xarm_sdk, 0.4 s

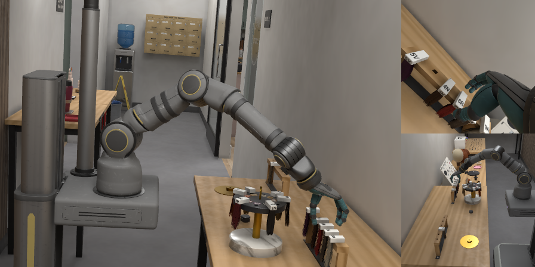R 611 -217 129, 9 0 -100, 100 0 9, 50, tips 13 8 105, 18 70 106, 3 71 106. Base. Camera 146 -1509 594, 9 98 -19, 99 -8 8
arm.set_servo_cartesian([610.7, -216.8, 128.8, 174.9, 0.2, 89.7])
arm.set_gripper_position(528)
arm.move_thumb(12.5, 8.0, 104.7)
arm.move_index(18.0, 70.4, 105.6)
arm.move_middle(3.0, 70.9, 105.6)
base.move(0.0, 0.0, 0.0)

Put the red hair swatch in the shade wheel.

arm.set_servo_cartesian([611.7, -215.9, 124.2, 174.9, 0.2, 89.7])
arm.set_gripper_position(467)
arm.move_thumb(12.6, 13.0, 104.7)
arm.move_index(18.0, 66.4, 105.6)
arm.move_middle(3.0, 65.9, 105.6)
base.move(0.0, 0.2, 0.0)
